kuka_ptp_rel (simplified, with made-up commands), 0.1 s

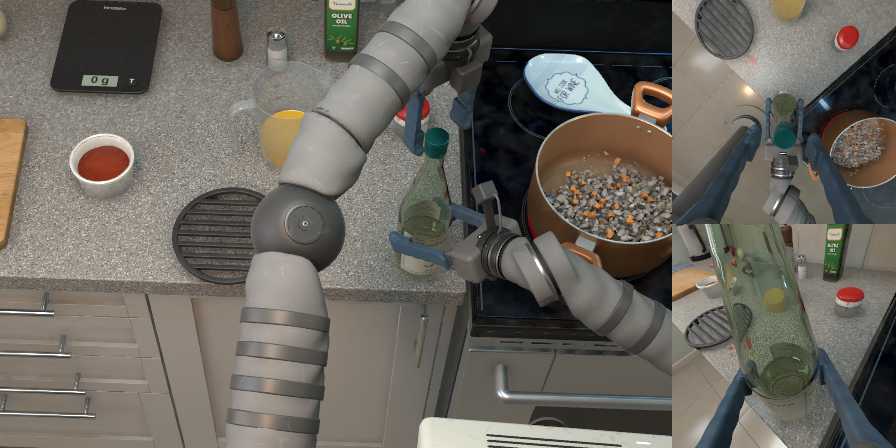R joints 55 27 -60 106 -159 63 10, 640 41 82, 63 58 -52, 68 -73 0, 78. L joints 117 0 -100 38 -115 133 -156, 636 40 311, 0 0 -100, 58 -82 0, 62. Camera -270 186 1394, 57 -1 -82, 0 -100 2

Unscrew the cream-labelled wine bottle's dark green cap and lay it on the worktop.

R: GRIP(68.2)
L: PTP_REL {A1 -0.32, A2 0.39, A3 0.33, A4 0.86, A5 -0.01, A6 -0.53, A7 0.81}
